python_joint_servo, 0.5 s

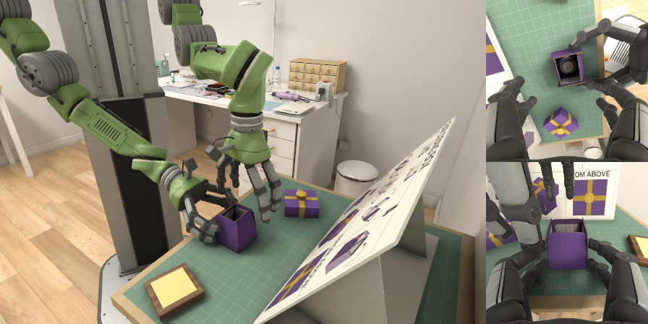R joints -53 -9 31 35 52 27 34, 466 168 831, 80 49 -34, 53 -85 0, 57, tips 17 -36 146, 18 37 147, -18 41 147, -18 -41 147. L joints 2 -17 61 50 38 -114 53, 484 211 897, 1 0 -100, -95 -30 -1, 125, tips 18 67 146, 18 -74 146, -18 -59 147, -18 59 147. Torso joints 838. Base. Camera 939 18 1225, -83 34 -45, 38 93 -1
right.servo_j([-0.919, -0.164, 0.547, 0.603, 0.909, 0.467, 0.594])
right.gripper.move(0.057)
right.move_thumb(0.017, -0.036, 0.146)
right.move_index(0.018, 0.037, 0.147)
right.move_middle(-0.018, 0.041, 0.147)
right.move_ring(-0.018, -0.041, 0.147)
left.servo_j([0.036, -0.291, 1.058, 0.864, 0.658, -1.985, 0.924])
left.gripper.move(0.125)
left.move_thumb(0.018, 0.067, 0.146)
left.move_index(0.018, -0.074, 0.146)
left.move_middle(-0.018, -0.059, 0.147)
left.move_ring(-0.018, 0.059, 0.147)
torso.move(0.838)
base.move(0.000, 0.000, 0.000)

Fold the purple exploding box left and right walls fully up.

right.servo_j([-0.918, -0.162, 0.546, 0.601, 0.909, 0.466, 0.594])
right.gripper.move(0.042)
right.move_thumb(0.018, -0.028, 0.145)
right.move_index(0.018, 0.031, 0.146)
right.move_middle(-0.018, 0.034, 0.147)
right.move_ring(-0.018, -0.036, 0.146)
left.servo_j([0.332, -0.292, 0.975, 0.971, 0.675, -2.023, 0.058])
left.gripper.move(0.117)
left.move_thumb(0.018, 0.063, 0.146)
left.move_index(0.018, -0.069, 0.147)
left.move_middle(-0.018, -0.063, 0.146)
left.move_ring(-0.018, 0.063, 0.146)
